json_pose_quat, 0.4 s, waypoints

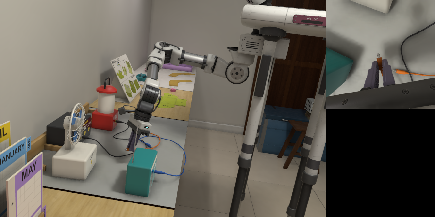R 535 462 850, 17 20 -96, 78 -62 1, 10. Base. Camera 38 1517 1367, 33 -90 -28, -92 -37 11
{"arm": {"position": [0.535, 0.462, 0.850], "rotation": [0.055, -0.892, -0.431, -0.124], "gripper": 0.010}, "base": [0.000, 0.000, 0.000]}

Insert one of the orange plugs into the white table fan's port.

{"arm": {"position": [0.578, 0.538, 0.847], "rotation": [0.026, -0.970, -0.199, -0.133], "gripper": 0.000}}
